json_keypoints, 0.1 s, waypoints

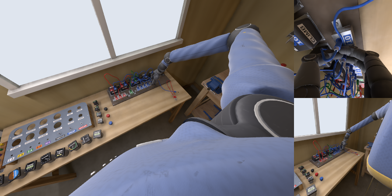R 786 -375 56, 26 30 -92, -94 31 -16, 0, tips 0 -11 157, 15 -2 156, -15 15 161. Base. Head -24 57. Camera 117 -34 872, 50 -22 -84, -40 -92 0
{"arm": {"points": [754.7, -410.8, 165.8, 794.9, -377.8, 57.2, 776.2, -371.5, 54.0], "thumb": [0.0, -11.0, 157.2], "index": [15.2, -1.7, 155.6], "middle": [-15.2, 14.9, 161.2]}, "base": [0.0, 0.0, 0.000], "head": [-0.411, 0.988]}

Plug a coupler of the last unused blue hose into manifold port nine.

{"arm": {"points": [757.5, -410.3, 166.5, 796.8, -378.6, 57.2, 778.0, -372.4, 54.1], "thumb": [0.0, 9.2, 144.1], "index": [15.2, -10.0, 150.5], "middle": [-15.2, -7.3, 148.7]}, "head": [-0.409, 0.987]}
